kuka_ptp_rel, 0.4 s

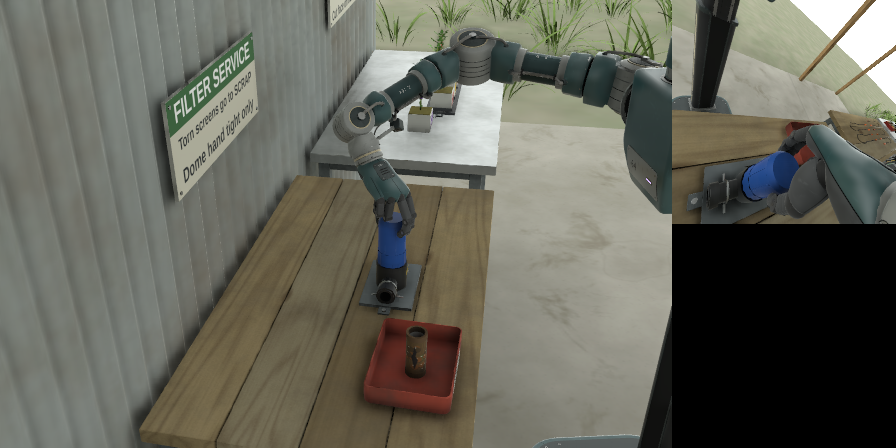R joints 97 31 -112 69 -40 79 81, 555 -87 154, -1 0 -100, -58 81 1, 54, tips 12 10 124, 24 79 125, 7 79 125, -10 43 56, -22 42 51. Torso joints 721. Camera 699 1223 898, -2 -87 -49, -100 3 -2

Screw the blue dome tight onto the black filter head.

PTP_REL {A1 6.54, A2 6.98, A3 3.25, A4 10.29, A5 0.32, A6 -0.54, A7 2.07}
GRIP(80.1)
SET_thumb({thumb_x 1.8, thumb_y -12.5, thumb_z -0.2})
SET_index({index_x -0.9, index_y 16.2, index_z 0.0})
SET_middle({middle_x 0.0, middle_y 16.4, middle_z 0.0})
SET_ring({ring_x 0.2, ring_y -1.7, ring_z 6.3})
SET_little({little_x -0.4, little_y -1.3, little_z 4.1})
